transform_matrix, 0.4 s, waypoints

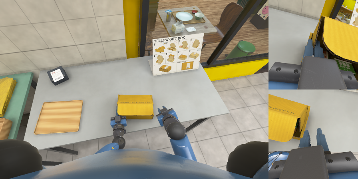R 385 -161 970, 71 6 -70, 34 -90 27, 20. L 427 105 889, 99 8 -13, 9 -99 9, 6. Base. Camera 97 1 1683, 51 0 -86, 1 -100 0
right matrix: 0.613 0.340 0.713 0.385 0.428 -0.902 0.062 -0.161 0.664 0.267 -0.698 0.970; gripper: 0.020
left matrix: 0.119 0.088 0.989 0.427 0.100 -0.992 0.076 0.105 0.988 0.090 -0.127 0.889; gripper: 0.006
base: 0.000 0.000 0.000

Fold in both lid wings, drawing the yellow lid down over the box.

right matrix: 0.572 0.594 0.566 0.390 0.703 -0.710 0.035 -0.151 0.422 0.378 -0.824 1.001; gripper: 0.060
left matrix: 0.120 0.088 0.989 0.428 0.101 -0.992 0.076 0.105 0.988 0.090 -0.128 0.888; gripper: 0.000
